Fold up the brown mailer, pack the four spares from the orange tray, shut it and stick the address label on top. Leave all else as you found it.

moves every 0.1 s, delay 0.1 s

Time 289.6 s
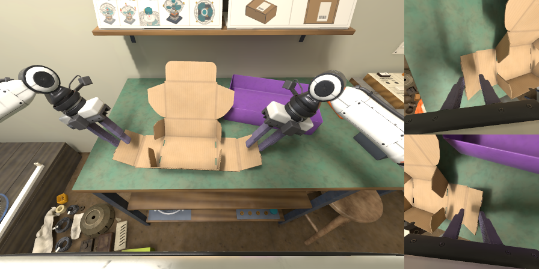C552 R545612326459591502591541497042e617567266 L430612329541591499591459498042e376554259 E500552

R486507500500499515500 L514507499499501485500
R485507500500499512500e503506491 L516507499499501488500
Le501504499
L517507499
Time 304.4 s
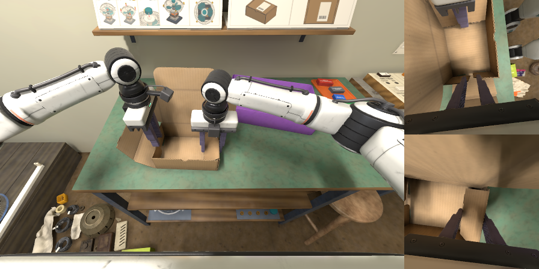C552 R509619327500600500600500497050e578554297 L462608328505600501497501400027e397551285 E500552

R511502500
R512502500
R510501500
R507501501499500499493
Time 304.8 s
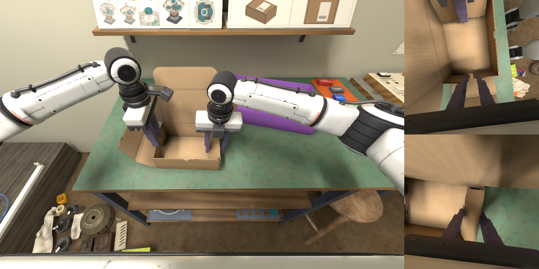C552 R513620326499600500600501497044e582554296 L462608328506600501497501400027e397550285 E500552

hold
R502500500500500500493
hold
R500500501500500500493
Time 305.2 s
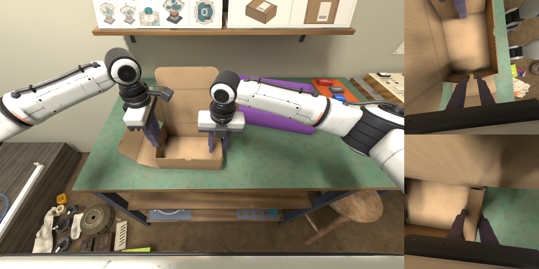C552 R513620326499600500600501497032e582554296 L462608328505600501497501400028e397551285 E500552

hold
R498500501500500500493
hold
R496499500500500501493
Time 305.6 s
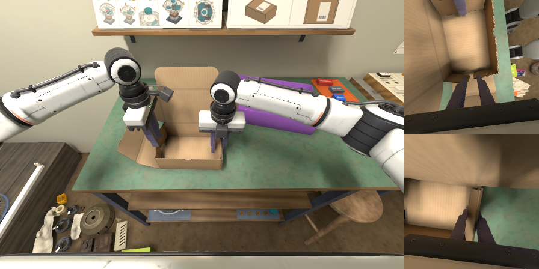C552 R514620326501600500600499497023e582554296 L462608328505600501497501400028e397551285 E500552

hold
R496499500500500501493
R496499500500500502500
R496498501501500505493
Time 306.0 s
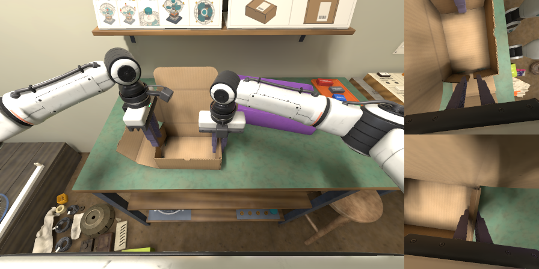C552 R515620326501600500600499497016e582554296 L462608328505600501497501400028e397550285 E500552

R496497501501500508500
R496497501500500508495
R496498501500500506500
hold
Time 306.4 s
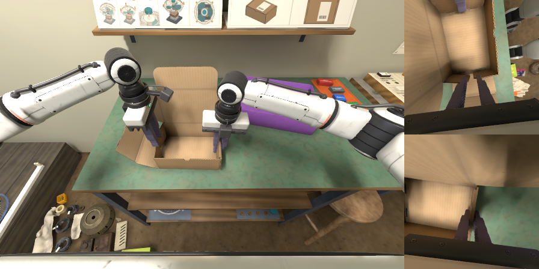C552 R515620326495600500600505497013e586555294 L462608328505600501497501400027e397550284 E500552

R496497501500500502500
R495497501500500498500
R495497500500500497500
R495498500500500499500
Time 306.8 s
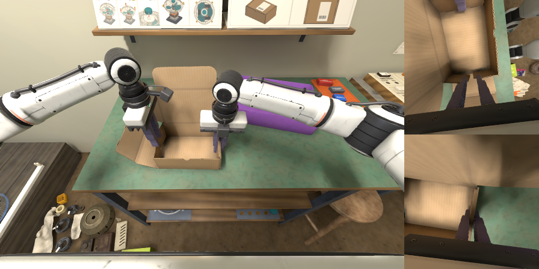C552 R514619326501600500600499497010e582554296 L462608328505600501497501400027e397550284 E500552

hold
R495500501500500503497
R495500501500500503497
R496499500500500503497
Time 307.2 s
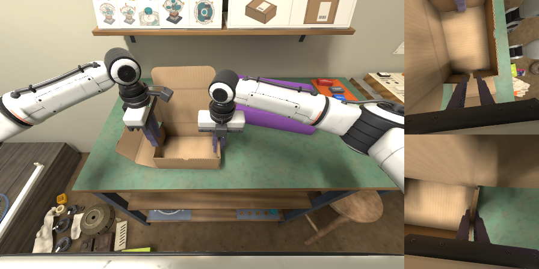C552 R514619327502600500600498497010e581554296 L462608328505600501497501400027e397550285 E500552

R496499500500500503497
R496499500500500503497
R496499500500500503497
R496498500500500503497
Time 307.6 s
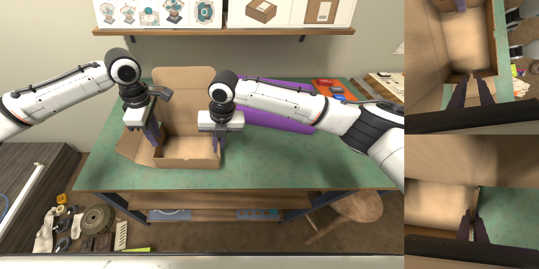C552 R514620326503600500600497497009e581554296 L462608328505600501497501400027e397550284 E500552

R496498501500500504497
hold
L500504499499500500523
R496500500 L498486499499500498500
R496501500 L494462499499499496500
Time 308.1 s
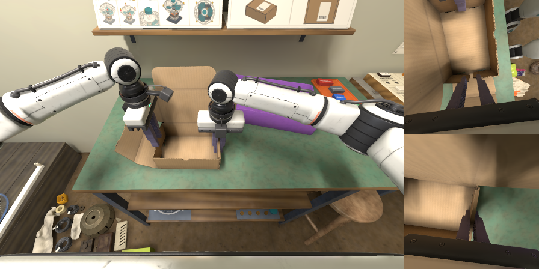C552 R514620326503600500600497497009e581554296 L462607328505600500497500400027e397550284 E500552

R499503500500501502497 L486453500497488494500
R500504500 L480460499494476492500
R500503500500500501500 L475469500492466492500
L473474501490461492500e479491483
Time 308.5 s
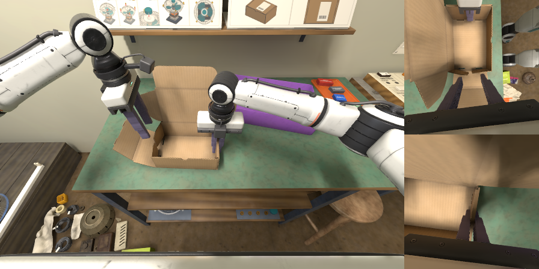C552 R513621326501600500600499497008e582555296 L455589328516599497521494403050e390544280 E500552

L471482501489459492500e478493480
L468492501488459492500e477497476
L464502501487459493500
L462509502486460493500
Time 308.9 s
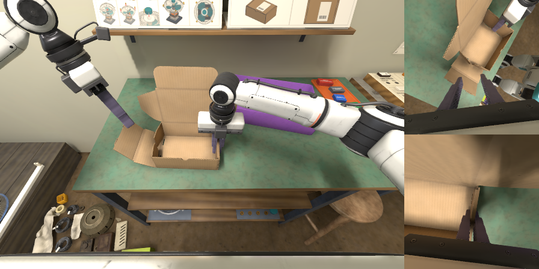C552 R514621326500600500600500497008e582555296 L441583328531595495572473436050e380542270 E500552

L461513502486460493500
L461513503486461493500
L474508502491474496500
L491503500497490499500
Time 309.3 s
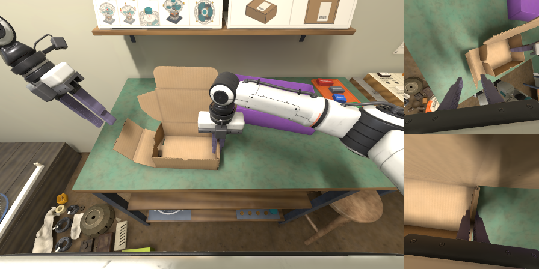C552 R514621326500600500600500497008e582555296 L424588329544590498590456494050e374543259 E500552

hold
hold
L494517500500500499500
L490534500500499496500
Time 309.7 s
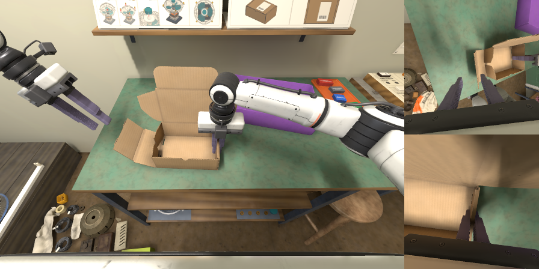C552 R514621326500600500600500497008e582555296 L423589329544590499590456498050e373544258 E500552

L496541499500498493500
L505541500500499492500
L509542500500500491500
L511538500500500491500e503513499
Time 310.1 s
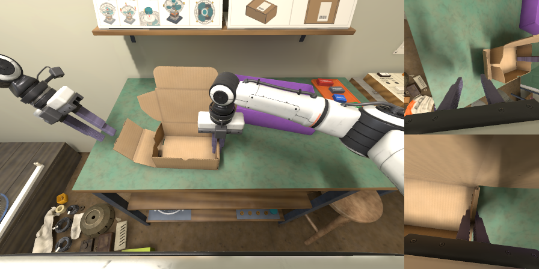C552 R514621326500600500600500497008e582555296 L423607329554584499584446499050e373551255 E500552

L515516499500500491500
L520492499500500491500
L528479500500500493500
L534475500500500494500
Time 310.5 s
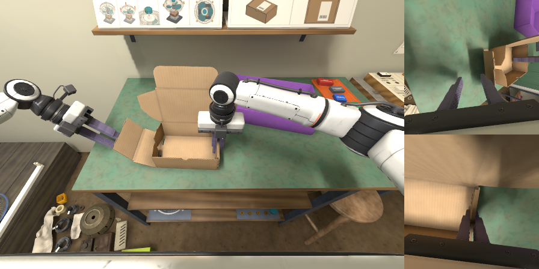C552 R514621326500600500600500497008e582555296 L430611329565576499576435500050e374553256 E500552

L539478499500500494500
L541485499500500493500
L540492499500500493500
L536498499500500495500
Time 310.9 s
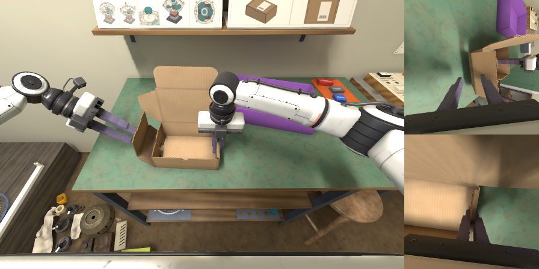C552 R514621326501600500600499497008e582555296 L448603328572570499570428499050e376555258 E500552

L529502499500500497500
L523504500
L519505500500500501500
L516506500500500503500e505499508
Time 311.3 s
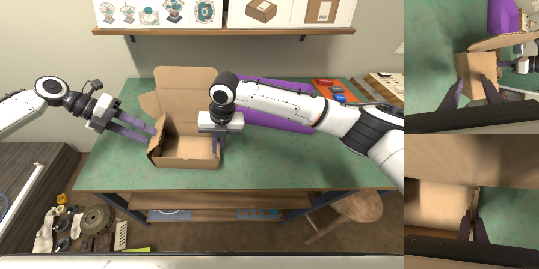C552 R514621326501600500600499497009e582555296 L460603328574567499567426499050e379558261 E500552

L511507500500500509500
L506508499500500516500
L504508499501500519500
L503508500501500518500
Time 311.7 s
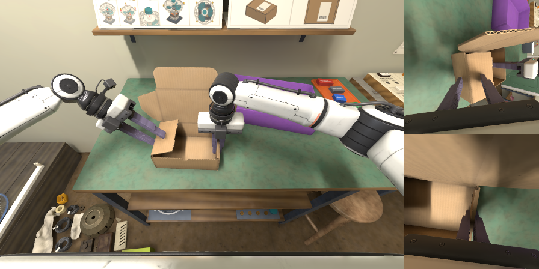C552 R514621326501600500600499497009e582555296 L464607328562579499579438499050e382555267 E500552

L501506500500500512500
hold
R499499500 L500501500
hold
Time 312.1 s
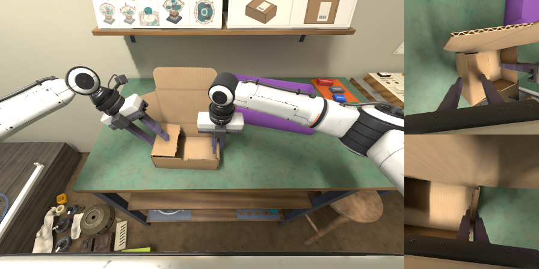C552 R514621326501600500600499497009e581555296 L465608328550587499587450499050e384554270 E500552

L501502500
L501507500500501504500
L502513500500502508500
L503514499500502511500
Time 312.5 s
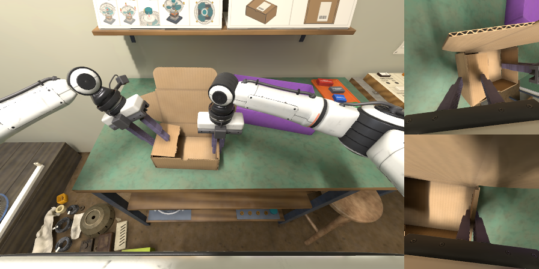C552 R514621326501600500600499497009e582555296 L465610328546589499589454498050e386554273 E500552

L502513499500501513500
L501511500500500516500
L501511500501500517500
L500510500501500516500
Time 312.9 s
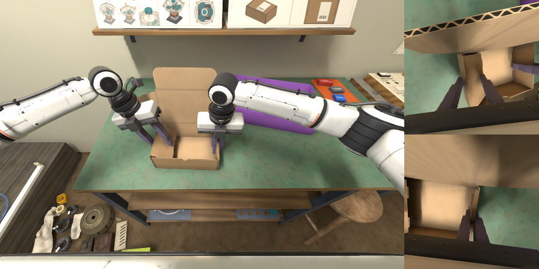C552 R514621326501600500600499497009e581555296 L466615328527596499596473497050e393553280 E500552

L500510500501500515500
L500508500501500514500
L500506500501500512500
L499503500500500508500
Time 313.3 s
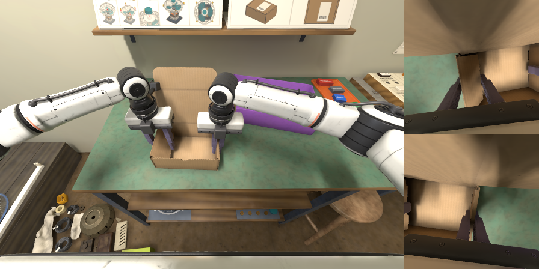C552 R513621326501600500600499497009e582555296 L466619328505600500600495497050e402552286 E500552

L499501500
hold
hold
L495501500500500500493
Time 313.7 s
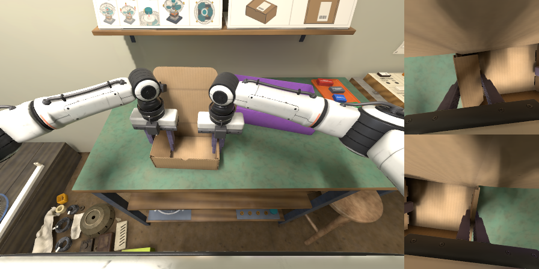C552 R514621326501600500600499497009e582555296 L466620328500600500600500497050e403552287 E500552

L490502500e491496496
L488501500
R502501500500500500500 L489500501
L493500501500500500493
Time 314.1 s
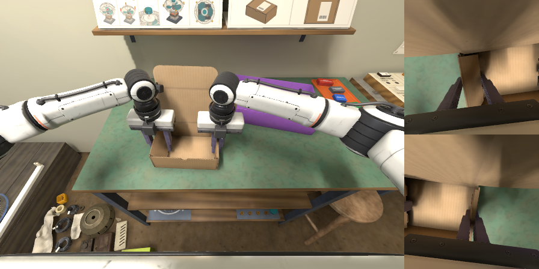C552 R512620326498600500600502497009e582555295 L463620328500600500600500496044e400551286 E500552

L495500501
L496499501500499501493
hold
L496499501500500501493
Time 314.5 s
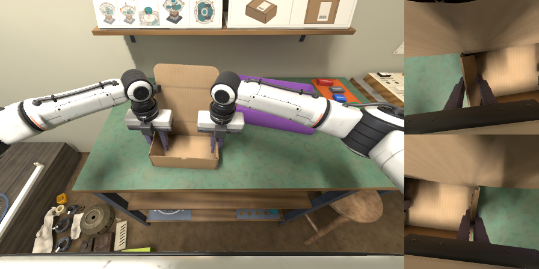C552 R512620326497600500600503497009e583555295 L462620328501600500600499497033e400551286 E500552

hold
L496499500500499501493
hold
L497498501500500501493
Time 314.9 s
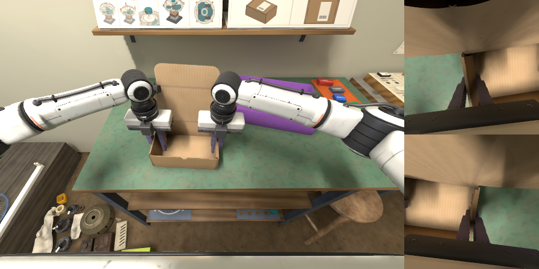C552 R512620326497600500600503497009e583555295 L462621328500600500600500497022e400551286 E500552

hold
L499498501501500500493
hold
L500498500500500500495
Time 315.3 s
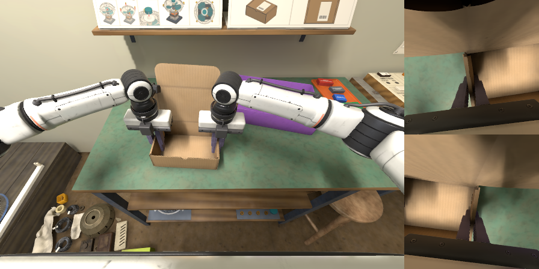C552 R513620326497600500600503497009e583555295 L461621328500600500600500497013e399551285 E500552

hold
L501498500500500500496
hold
L501497501500500497500
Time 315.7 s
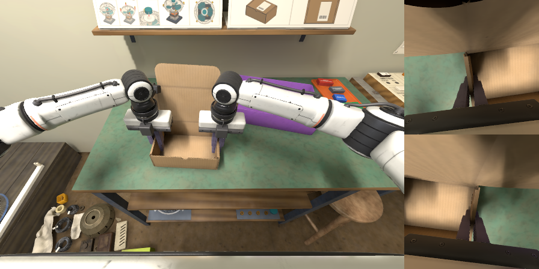C552 R513620326497600500600503497009e583555295 L461621328498600500600502497009e400551286 E500552

L500495501500500493500
L500495500500500492496
L500496500500500492496
L501496501500500492500
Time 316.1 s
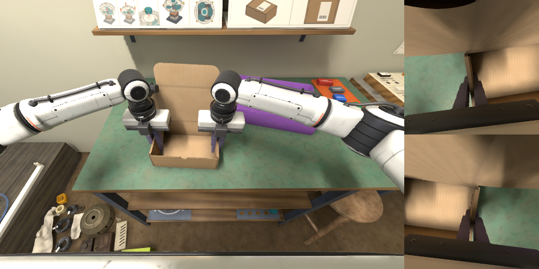C552 R512620326498600500600502497009e583554296 L461620328502600500600498497011e398551284 E500552

L501495501500500493496
L502495501500500496500
L502495501500500500500
L502496500500500502500
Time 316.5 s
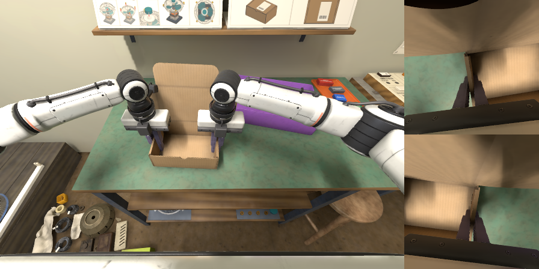C552 R513620327498600500600502497009e583555295 L461620328501600500600499497011e399551285 E500552

hold
hold
L501497500500500497497
hold
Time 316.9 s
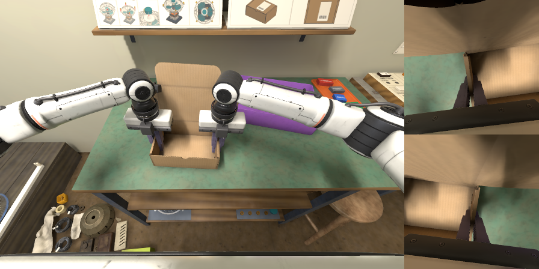C552 R513620326497600500600503497009e584555295 L461620328497600500600503497009e400551286 E500552

hold
L502498500500500497497
L502498500500500497497
L502497500500500497497
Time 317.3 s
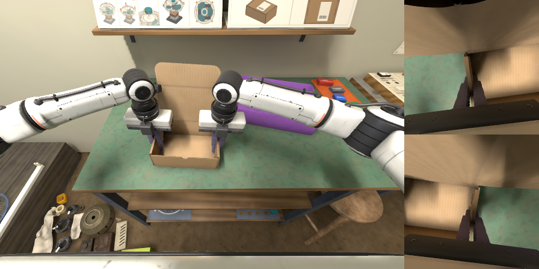C552 R513620327497600500600503497009e583555295 L461620328497600500600503497009e400551286 E500552

hold
R502504499 L502497500500500496497
hold
hold
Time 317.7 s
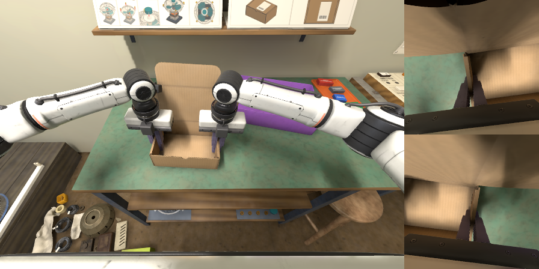C552 R513620327497600500600503497009e583555295 L461620328497600500600503497008e400551286 E500552

R506504500 L499500500
R508503501 L496503500
R509508501 L494507500
R509513501 L492511500
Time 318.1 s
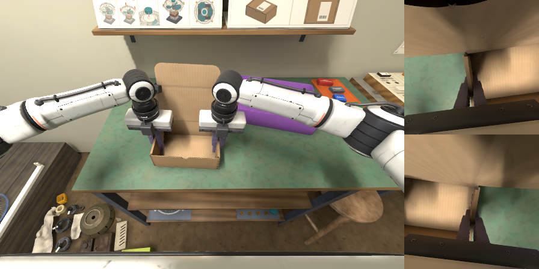C552 R513620327498600501600502498009e583555295 L461621328498600500600502497008e400552286 E500552

R509515500 L492513500
R509515500 L492513500
R509516500 L492511500
hold
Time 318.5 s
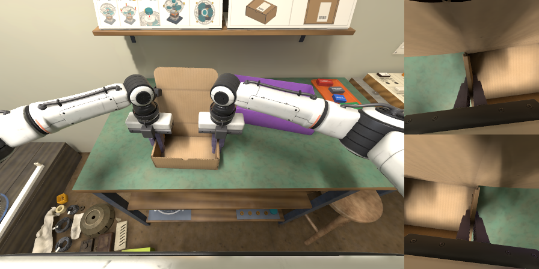C552 R513622328500600500600500498009e582556296 L461624329500600500600500497008e400553286 E500552

hold
L492515500
L492521500
L492522500
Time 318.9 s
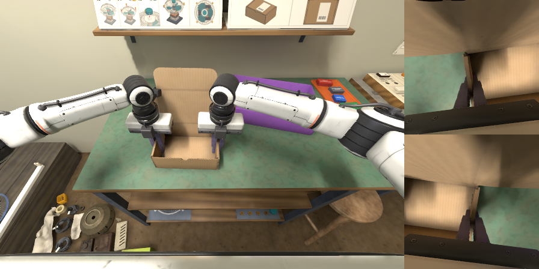C552 R513622328500600501600500498009e582556297 L461624330500600501600500497009e400554286 E500552

L492521499
hold
hold
hold
R506509500499501500518 L496509499499500501517
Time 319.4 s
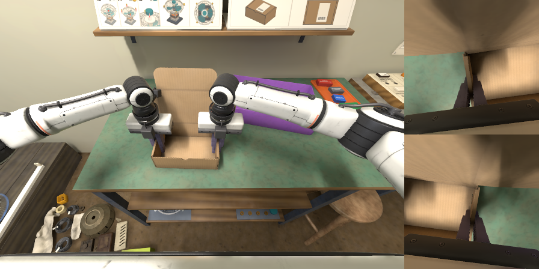C552 R513622328500600501600500498009e582556297 L461625330500600501600500497008e400554286 E500552

R502503500e503497500 L499499499
R502501500 L500496499
hold
hold
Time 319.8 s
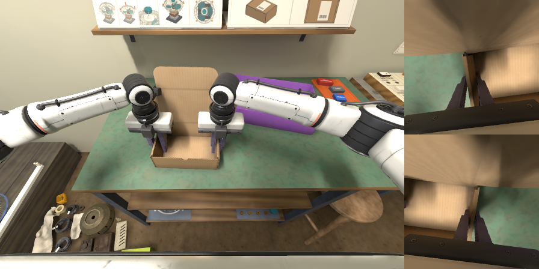C552 R514622327500600500600500497027e582554296 L462623329500600500600500497026e400553285 E500552

hold
hold
hold
hold
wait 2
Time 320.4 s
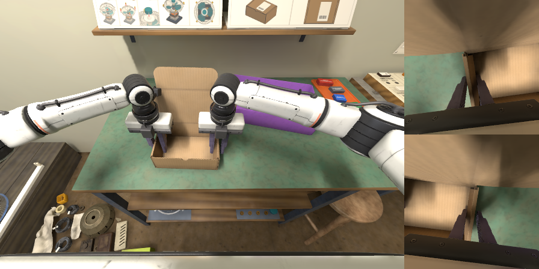C552 R514622327500600500600500497027e582554296 L461623328500600500600500497026e400553285 E500552

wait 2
R499500500500500500493 L499498500500500500493
R498500500 L498497500500499500500
R499501500500500499493 L498497500500499500493
R500501500
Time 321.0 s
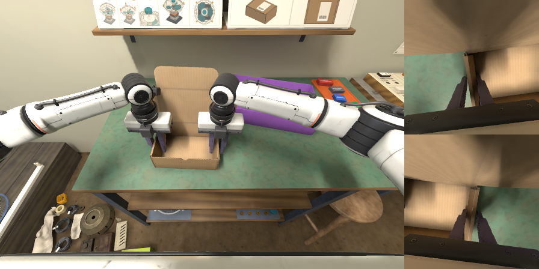C552 R513622327500600500600500497024e582555296 L461622328500600500600500498019e399553285 E500552

R500500500500500500493 L500500500500500500493
R501500500500500500494
L500501500500500500495
L499501500
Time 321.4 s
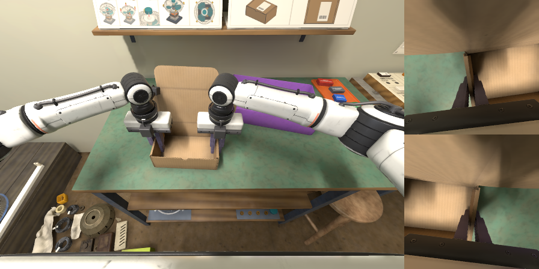C552 R513622327500600500600500497014e581554296 L461623328500600500600500498009e399553285 E500552

L500504500500500500497
L499508500
L499507500500500500497
hold
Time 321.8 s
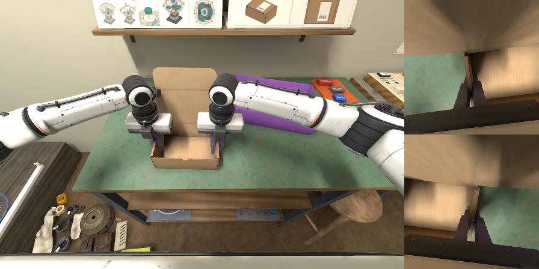C552 R513622327500600500600500497014e581555296 L461624328500600500600500497008e399554285 E500552

hold
R501500511514500499500
R501499520528500499500
R501496523533500499500
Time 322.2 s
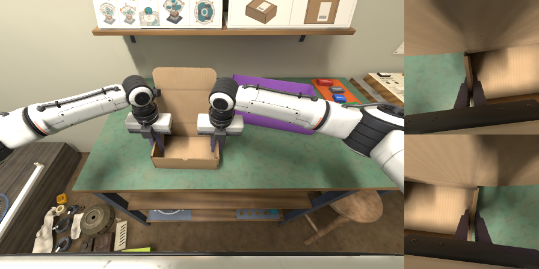C552 R513622331500598520600500497014e585555295 L461624329500600500600500498008e400554285 E500552

R502495524533500498500
R502494523533500498500
R501493522533500499500
R501492522533500499500e497512497
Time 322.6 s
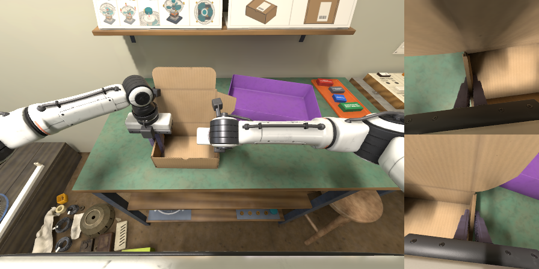C552 R513620340501577564600500498015e587558293 L461624329500600500600500498008e400554285 E500552

R501492520531500499500e494512497 Le499498500
R501494512520500499500
hold
hold
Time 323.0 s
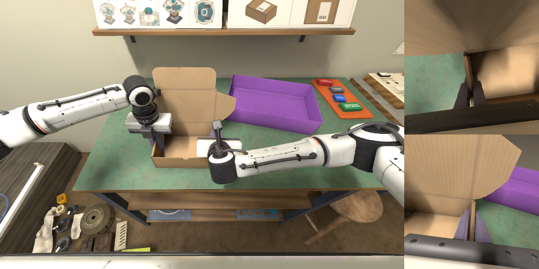C552 R513617345501555584600500498014e585562292 L461624329500600500600500498008e400553285 E500552

hold
R500501501500499500497
R500502500500498500500
R500502500500498500500
hold
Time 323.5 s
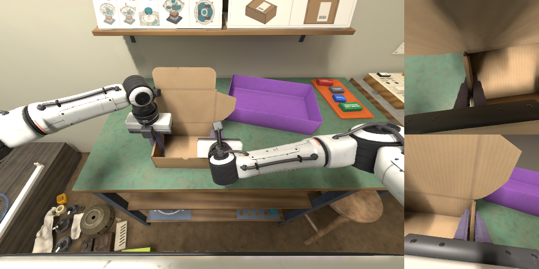C552 R513617345499554584600501501014e586562291 L461624329500600500600500498008e400553285 E500552

R501500500500500499497
hold
hold
hold
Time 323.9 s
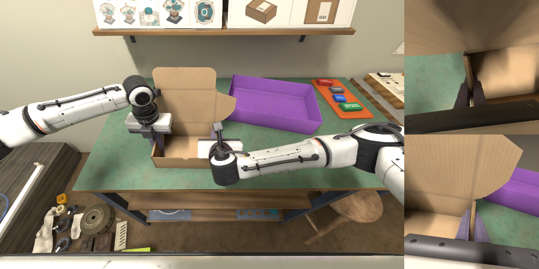C552 R513617345499554584600500501010e586562292 L461624329500600500600500498008e400553285 E500552

hold
R501506500
R500512500
R501519500
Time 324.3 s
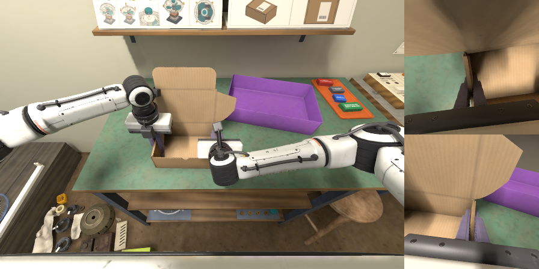C552 R513618346500553585600500500010e586563291 L461624329500600500600500499008e400553285 E500552

R501526500
R501529500
R501529501e496510497
R502527502
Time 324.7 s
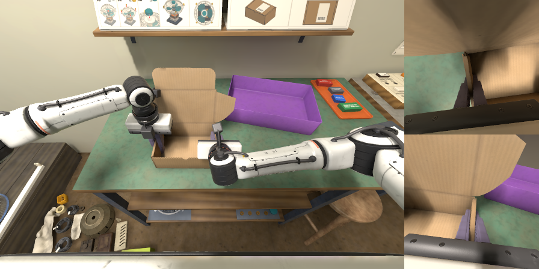C552 R513621346499557582600500501010e586563292 L461625329500600500600500499008e400553286 E500552

R500500503501500500500 L500502502500500500500
hold
hold
hold
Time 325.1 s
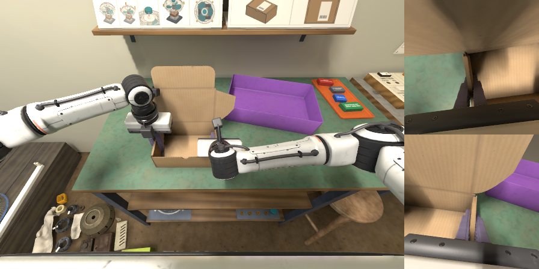C552 R513621345499560580600500501010e586562291 L461624329500600500600500500008e400553285 E500552

L500502499499501500500
R500500501505500500500 L500502499498501500506
R501501502508500500500 L500501499
R502502501509500500500 L500500498
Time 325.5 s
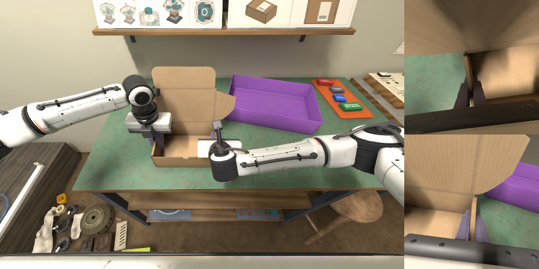C552 R513620346499557582600501501010e586563291 L461624329500600501600500500008e400553285 E500552

hold
L500500499
hold
hold
